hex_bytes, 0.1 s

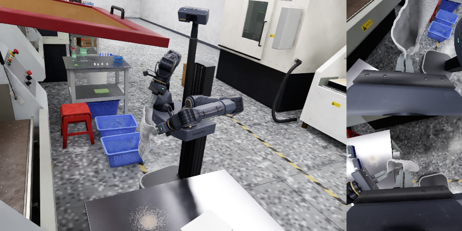R -69 532 1221, -30 91 -29, -42 14 90, 2. L -33 638 1133, -62 65 44, 63 8 77, 3. Camera 1686, 4 43 90, 100 -9 0

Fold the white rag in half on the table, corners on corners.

7B678D81085581C72CFFF7988057587E3797835FF6
